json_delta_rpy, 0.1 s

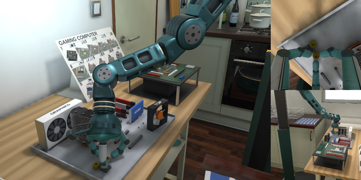R 513 207 17, 0 0 -100, -1 -100 0, 26, tips 0 -21 136, 18 11 136, -18 11 136. Base. Camera 431 759 488, 0 -91 -41, -100 0 0

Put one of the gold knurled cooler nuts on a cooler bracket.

{}
